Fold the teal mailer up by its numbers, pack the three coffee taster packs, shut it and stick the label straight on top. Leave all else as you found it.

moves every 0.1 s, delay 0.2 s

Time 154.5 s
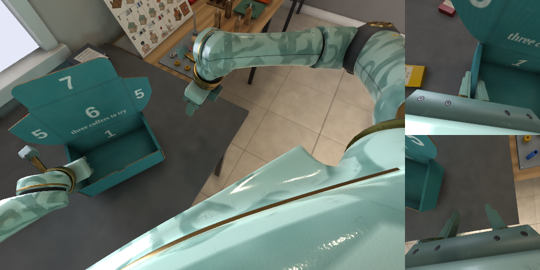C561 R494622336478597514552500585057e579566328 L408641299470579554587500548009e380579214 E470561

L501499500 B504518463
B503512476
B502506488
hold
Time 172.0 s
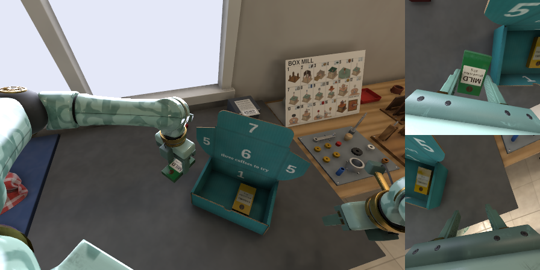C546 R581627293498597526600500508057e624572219 L487635337500600501581500441054e417565324 E525546

L558507485500488499500
L549517492500493499500
L538526498
L521536500
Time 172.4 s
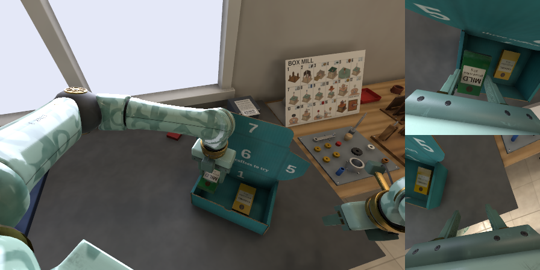C546 R581627293498597526600500508057e623572220 L512639330500600500590500457054e440570327 E525546

L507541501
L500537501
L498527500
L498514500
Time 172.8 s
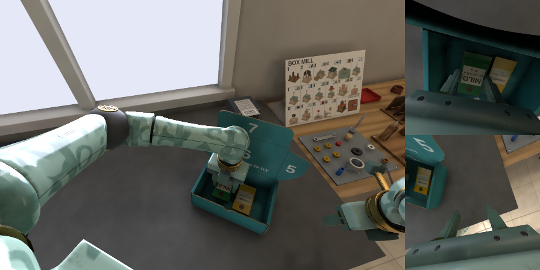C546 R581627293498597526600500508057e624572219 L518653330500600499591500458054e448577324 E525546

L499504500501500500512
hold
L499500500
hold
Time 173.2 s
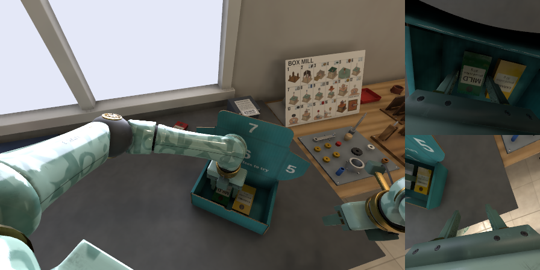C546 R581627293498597526600500508057e624572219 L518658330500600500591500458066e449581322 E525546

L499496500
L500477500
L499458500e493475512
L493452500
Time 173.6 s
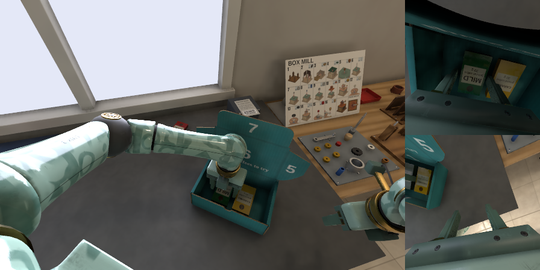C546 R581627293498597526600500508057e623572219 L518657330500600500591500458066e449581322 E525546

L485457500499500500503
L469470501500500500500
L455482505502500499508
L446491513504500498500
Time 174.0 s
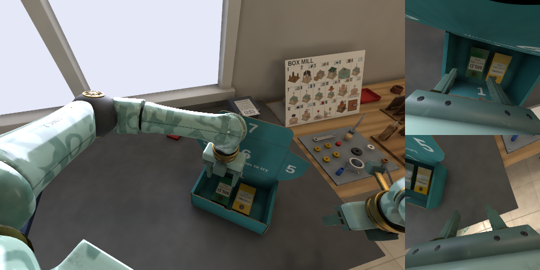C546 R581627293498597526600500508057e623572219 L511637330501600501590500457069e439568328 E525546

L442495521507500497509
L443498526509500496500
L447499530510500496500
L456499540510500496500
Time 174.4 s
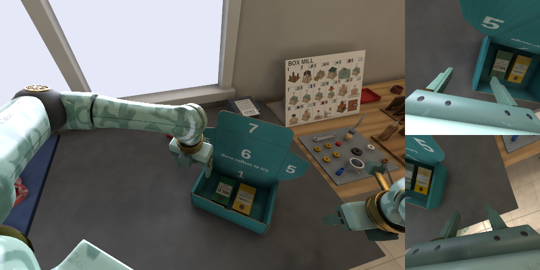C546 R581627293498597526600500508057e624572219 L487635339506599511590499457086e413565323 E525546

L466499549509500496500
L476498556510500496500
L484498560510500496503
L491499562510500496500
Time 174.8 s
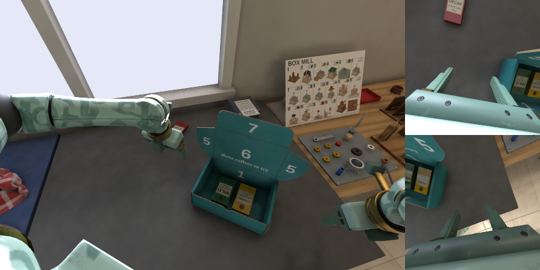C546 R581627293498597526600500508057e624572219 L472634360513596525590499457086e401562317 E525546

L497500562510500496500
L500507556508500497500
L501515549506500498500
L502524541
